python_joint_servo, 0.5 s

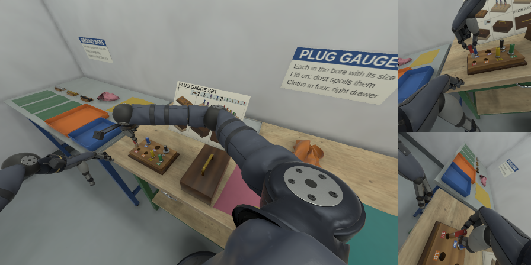R joints 78 27 -77 85 45 -78 48, 663 -124 1008, 1 -17 -99, 99 10 0, 1, tips 15 36 124, 16 60 125, 7 45 63, -10 42 56, -22 42 51. L joints 69 24 -71 61 99 -59 -20, 637 48 944, -24 -23 -94, -62 78 -3, 96, tips 15 12 123, 21 -106 124, 4 -106 125, -13 -107 122, -28 -104 102. Torso joints 733. Base. Head -41 41. Camera 113 -56 1452, 56 -50 -66, -66 -75 0
right.servo_j([1.364, 0.478, -1.352, 1.476, 0.788, -1.367, 0.840])
right.gripper.move(0.001)
right.move_thumb(0.015, 0.036, 0.124)
right.move_index(0.016, 0.060, 0.125)
right.move_middle(0.007, 0.045, 0.063)
right.move_ring(-0.010, 0.042, 0.056)
right.move_little(-0.022, 0.042, 0.051)
left.servo_j([1.210, 0.412, -1.237, 1.059, 1.733, -1.022, -0.352])
left.gripper.move(0.096)
left.move_thumb(0.015, 0.012, 0.123)
left.move_index(0.021, -0.106, 0.124)
left.move_middle(0.004, -0.106, 0.125)
left.move_ring(-0.013, -0.107, 0.122)
left.move_little(-0.028, -0.104, 0.102)
torso.move(0.733)
base.move(0.000, 0.000, 0.000)
head.move(-0.722, 0.723)

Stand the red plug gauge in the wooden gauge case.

right.servo_j([1.346, 0.471, -1.358, 1.465, 0.770, -1.350, 0.848])
right.gripper.move(0.000)
right.move_thumb(0.016, 0.049, 0.120)
right.move_index(0.018, 0.047, 0.121)
right.move_ring(-0.011, 0.042, 0.057)
